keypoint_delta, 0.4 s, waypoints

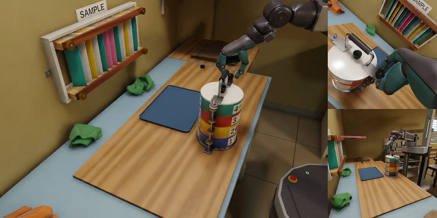R 218 414 777, -2 99 -13, -96 2 29, 26, tips 13 26 121, 24 68 123, 6 66 121, -8 29 70, -17 31 60. Base. Camera 640, -1 58 81, 100 2 0

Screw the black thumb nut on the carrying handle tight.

R486500501512501533534499468t502505501i500496500m500498502r499502508l499501510 B500500500
